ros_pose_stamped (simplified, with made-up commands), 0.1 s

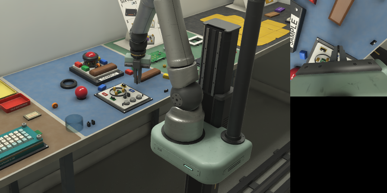R -80 -377 46, 0 0 -100, -61 79 0, 6. Base. Camera 1028 763 883, -62 -61 -50, -71 70 3
pose: {position: {x: -0.0799, y: -0.3768, z: 0.0461}, orientation: {x: -0.322, y: 0.947, z: -0.001, w: 0.001}}
gripper: {position: 0.0058}
base: {forward: 0.0000, left: 0.0000, turn_left: 0.000}

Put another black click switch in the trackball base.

pose: {position: {x: -0.0664, y: -0.3731, z: 0.0471}, orientation: {x: -0.449, y: 0.894, z: -0.001, w: 0.001}}
base: {forward: -0.0002, left: 0.0000, turn_left: 0.000}
